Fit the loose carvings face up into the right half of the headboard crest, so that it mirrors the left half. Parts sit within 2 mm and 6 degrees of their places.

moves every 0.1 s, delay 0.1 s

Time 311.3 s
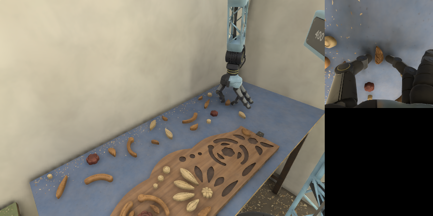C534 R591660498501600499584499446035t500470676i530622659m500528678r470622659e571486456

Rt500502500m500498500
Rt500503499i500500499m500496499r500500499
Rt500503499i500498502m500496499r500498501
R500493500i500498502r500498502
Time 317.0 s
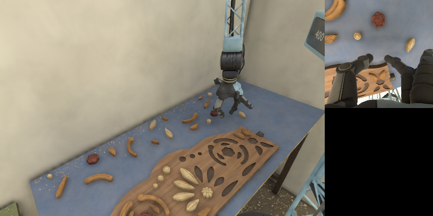C534 R574647452509600503595491531031t500472676i530620661m500526678r470618663e565463449

R482499565501534503500i500505496r500505496
R482500566501532503500i500503497e457525486
R484503561501528502500i500505496r500502498e469530491
R487509552501522501500i500502498r500502498e480534496
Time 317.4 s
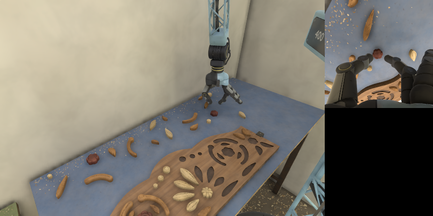C534 R565646480504600499598496481031t500472676i530623659m500526678r470623659e547469443

R492515535502515501500e490532500
R496520516502509501500r500503497e498525502
R500517502e504515504
R501509499501501500500
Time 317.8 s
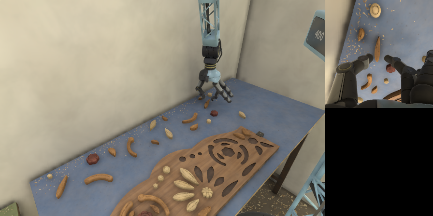C534 R560652495502600498590497457031t500472676i530625657m500526678r470622659e540483442

R501502499r500504496
hold
hold
R499501500
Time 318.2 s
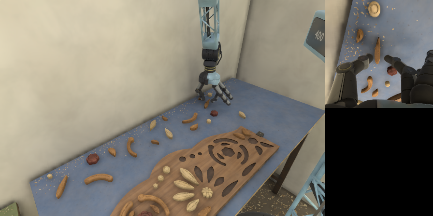C534 R560654495502600499590498457031t500472676i530625657m500526678r470622659e541484442

R497503501
R497505501
R498507500
R500510500
